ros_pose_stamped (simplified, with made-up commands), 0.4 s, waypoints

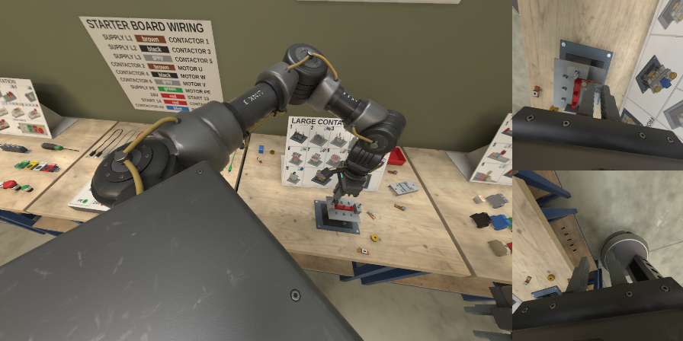R 460 -270 152, 0 0 -100, -81 -59 0, 30. L 532 123 111, 0 0 -100, 73 68 0, 12. Base. Head 51 51. Camera 98 59 652, 39 48 -78, 78 -63 0
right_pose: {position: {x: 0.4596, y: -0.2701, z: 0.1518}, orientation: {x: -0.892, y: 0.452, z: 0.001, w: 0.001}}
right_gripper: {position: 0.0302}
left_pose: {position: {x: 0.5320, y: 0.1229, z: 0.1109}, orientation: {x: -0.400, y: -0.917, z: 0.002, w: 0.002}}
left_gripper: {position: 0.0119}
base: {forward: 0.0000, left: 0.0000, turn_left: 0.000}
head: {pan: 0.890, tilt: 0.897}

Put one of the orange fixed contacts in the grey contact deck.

right_pose: {position: {x: 0.4598, y: -0.2701, z: 0.1517}, orientation: {x: -0.892, y: 0.452, z: 0.002, w: 0.001}}
left_pose: {position: {x: 0.5328, y: 0.1222, z: 0.0951}, orientation: {x: -0.395, y: -0.919, z: -0.001, w: -0.003}}
left_gripper: {position: 0.0085}
